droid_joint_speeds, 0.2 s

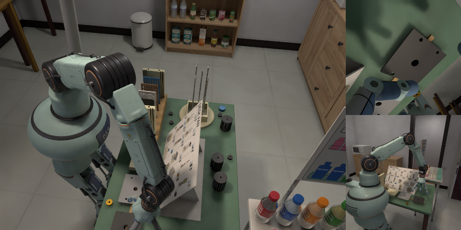R joints 40 53 95 -13 41 142, 327 -351 94, -28 -2 -96, -95 -14 28, 107, tips 0 14 131, 74 43 145, -74 43 145. Torso joints 315. Base. Camera 475 -725 1041, -8 69 -72, 99 14 3

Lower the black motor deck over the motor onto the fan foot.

[0.00, 0.35, -0.26, 0.00, 0.03, 0.47, 0.25, 0.000, 0.000, 0.000, 0.000, 0.000, 0.000, 0.000, 0.000, 0.000, 0.000, 0.000, 0.000, 0.00]
